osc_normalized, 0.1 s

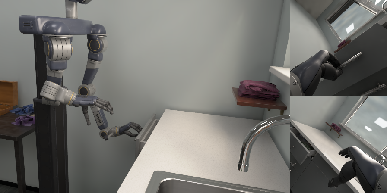R 299 -249 1054, 45 21 -87, 79 36 50, 96, tips 15 -10 124, 21 103 125, 4 104 125, -13 104 122, -28 102 103. L 375 185 804, 93 0 -37, -37 0 -93, 0, tips 15 -38 124, 21 -53 124, 5 -53 124, -13 -56 121, -28 -54 109. Base. Camera 748 -1254 1442, -23 94 -25, 97 25 5

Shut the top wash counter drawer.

[0.000, 0.000, 0.000, 0.000, 0.000, 0.000, -1.00, 0.000, 0.000, 0.000, 0.000, 0.000, 0.000, 0.000, 0.000, 0.000, 0.000, 0.000, 0.000, 0.000, 0.000, 0.000, 0.057, 0.000, 0.000, -0.001, -0.004, 0.002, 1.00, 0.000, 0.000, 0.000, 0.000, 0.000, 0.000, 0.000, 0.000, 0.000, 0.000, 0.000, 0.000, 0.000, 0.000, 0.000, 0.000, 0.000, 0.000]
